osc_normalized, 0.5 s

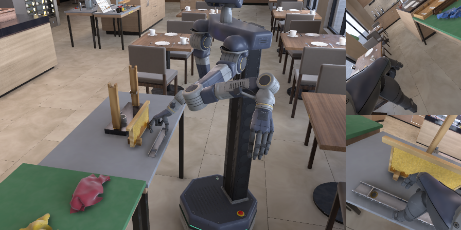R 396 -22 74, 19 29 -94, 87 -49 2, 69, tips 15 5 124, 24 89 125, 6 89 125, -10 40 66, -22 38 60. L 216 660 360, 14 3 -99, -49 -86 -10, 96, tips 15 12 123, 21 -106 124, 4 -106 125, -13 -107 122, -28 -104 102. Base. Camera 732 1456 963, -24 -85 -46, -96 28 -1

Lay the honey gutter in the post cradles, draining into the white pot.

[0.000, 0.004, -0.084, 0.000, 0.000, 0.000, -0.26, -0.001, 0.033, 0.000, -0.001, -0.030, 0.000, 0.001, -0.030, 0.000, 0.000, 0.000, 0.000, 0.000, 0.000, 0.000, 0.000, 0.000, 0.000, 0.000, 0.000, 0.000, -1.00, 0.000, 0.000, 0.000, 0.000, 0.000, 0.000, 0.000, 0.000, 0.000, 0.000, 0.000, 0.000, 0.000, 0.000, 0.000, 0.000, 0.000, 0.000]
